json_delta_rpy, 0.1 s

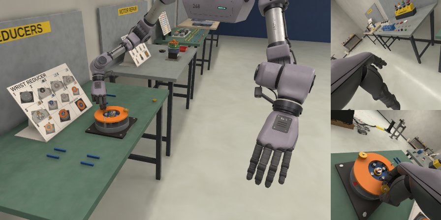R 338 -456 94, -1 0 -100, 68 73 -1, 20, tips 15 29 124, 22 64 125, 5 64 125, -11 40 61, -27 38 55. L 592 425 300, 0 0 -100, -100 0 0, 96, tips 15 12 123, 26 -105 124, 5 -106 125, -16 -106 122, -40 -102 103. Base. Camera 1125 490 692, -73 -50 -46, -57 82 3

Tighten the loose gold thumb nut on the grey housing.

{"right": {"position": {"x": 0.0, "y": 0.4, "z": 0.0}, "rotation": {"roll": -0.1, "pitch": -0.1, "yaw": -9.5}, "grip": 0.06}}
